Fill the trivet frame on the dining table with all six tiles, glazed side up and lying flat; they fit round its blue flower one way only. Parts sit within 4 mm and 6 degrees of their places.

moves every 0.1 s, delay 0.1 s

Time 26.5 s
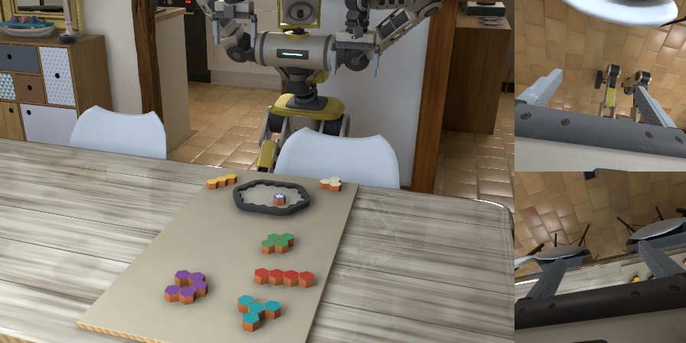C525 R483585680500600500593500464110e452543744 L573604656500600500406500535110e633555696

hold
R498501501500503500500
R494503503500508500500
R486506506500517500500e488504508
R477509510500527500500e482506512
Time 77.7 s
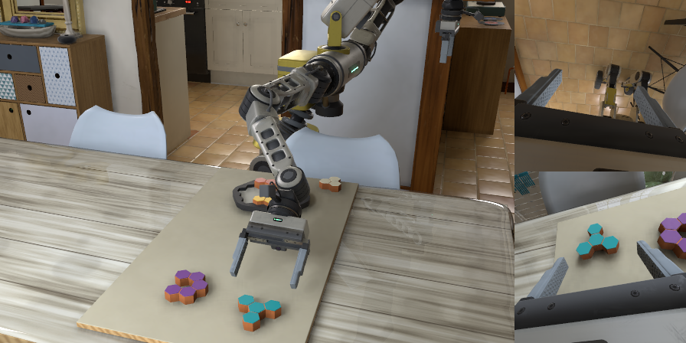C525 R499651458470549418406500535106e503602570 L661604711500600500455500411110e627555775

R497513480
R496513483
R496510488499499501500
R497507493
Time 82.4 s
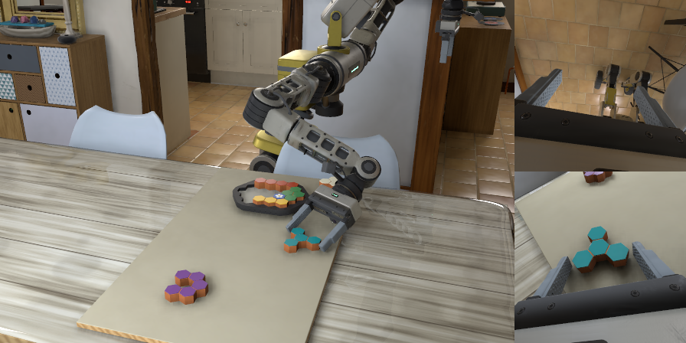C525 R523657509432547444437500578093e503602570 L661604711500600500455500411110e628555775

R500488500
R500478500501499499460
R500479500503497497460
R499485500505493495460
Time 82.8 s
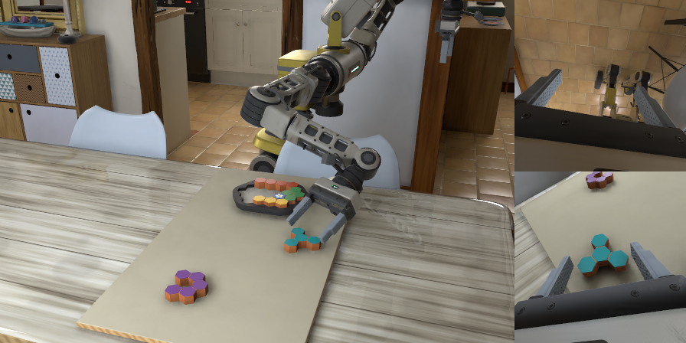C525 R523650509434550444435500576057e500600572 L661604711500600500455500411110e628555775

R498492500509486491488
R497496501515481487500
R497499501520477485500e466492530
R497500501522475485500
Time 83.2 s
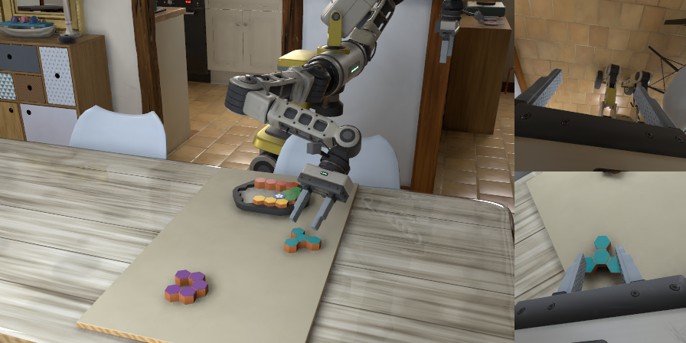C525 R522648509460571443418499557045e487596582 L661604711500600500455500411110e627555775

R497501501524474487500
R498501501525474490500
R499502501526474493500
R499503502526474495500e510507488
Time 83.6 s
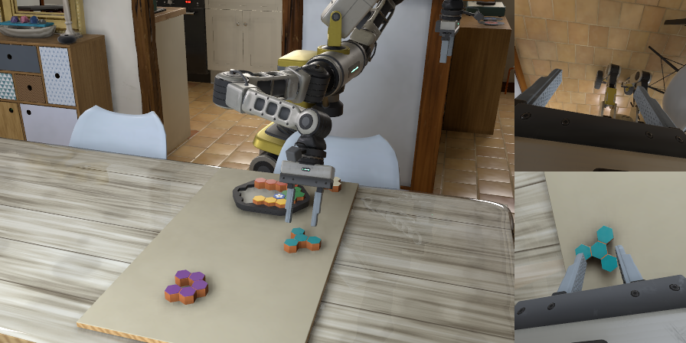C525 R521649509491593464402499521045e483595587 L661604711500600500455500411110e627555775

R500503503525475497500
R500503503523477499500
R500503503517483501500
R499503502511489502500
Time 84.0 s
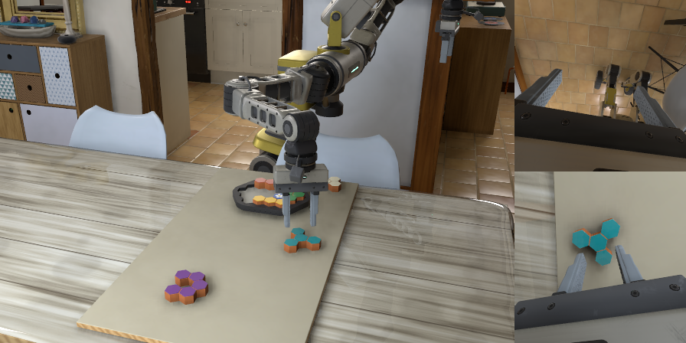C525 R521650510501600493400500491045e489598581 L661604711500600500455500411110e627555775

hold
R500501500
R500501500500500500500
hold
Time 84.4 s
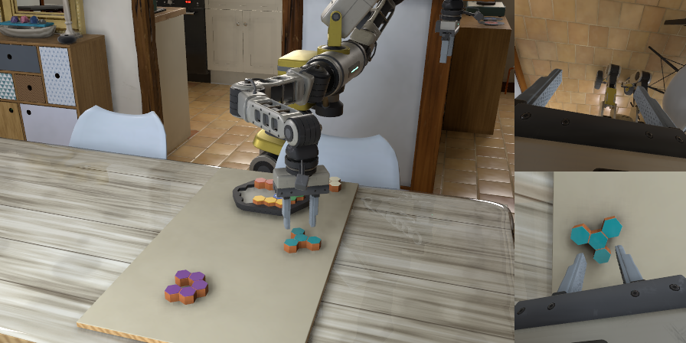C525 R521650511500600500401500485045e493599577 L661604711500600500455500411110e627555775

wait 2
R501500500
R502500500 L500500499 B500500498
R503500499 L500500498 B500500496
R504500499500499500500 L501500497500501500500 B500500493
